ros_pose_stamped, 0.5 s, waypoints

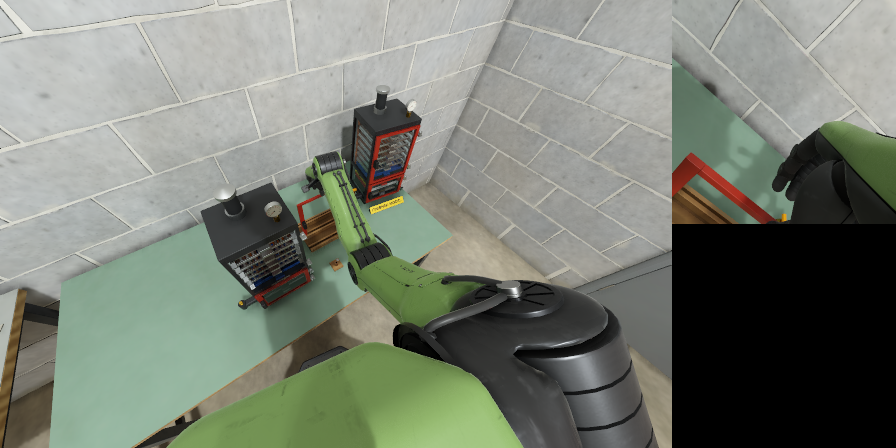R 668 -179 992, 4 -16 -99, 98 18 1, 27, tips 15 26 124, 24 68 125, 6 68 125, -10 40 66. Base. Head -22 55. Camera 117 -27 1587, 53 -21 -82, -37 -93 0
pose: {position: {x: 0.6684, y: -0.1793, z: 0.9923}, orientation: {x: 0.640, y: 0.764, z: -0.050, w: 0.069}}
gripper: {position: 0.0275}
thumb: {thumb_x: 0.0154, thumb_y: 0.0258, thumb_z: 0.1240}
index: {index_x: 0.0238, index_y: 0.0681, index_z: 0.1253}
middle: {middle_x: 0.0062, middle_y: 0.0684, middle_z: 0.1251}
ring: {ring_x: -0.0099, ring_y: 0.0403, ring_z: 0.0658}
base: {forward: 0.0000, left: 0.0000, turn_left: 0.000}
head: {pan: -0.378, tilt: 0.962}

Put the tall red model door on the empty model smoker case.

pose: {position: {x: 0.6683, y: -0.1800, z: 0.9637}, orientation: {x: 0.640, y: 0.764, z: -0.049, w: 0.069}}
ring: {ring_x: -0.0099, ring_y: 0.0402, ring_z: 0.0659}
